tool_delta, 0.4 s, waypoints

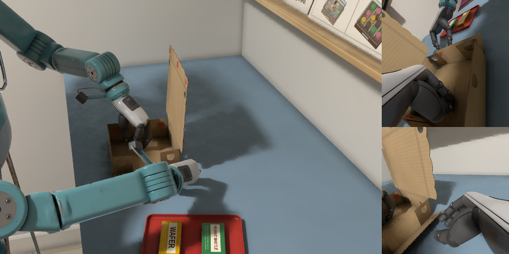R -48 647 927, -35 66 67, 89 0 46, 20, tips 15 29 124, 21 64 125, 4 64 125. L -145 661 1086, 1 100 0, -84 1 54, 0, tips 13 -33 122, 22 -45 124, 4 -48 123. Base. Camera 1475, 0 48 87, 100 0 0

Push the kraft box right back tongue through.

R525506515498499501501t500500500i500500500m500500500 L500501509499500500500t504473490i498513493m501506497 B500500500
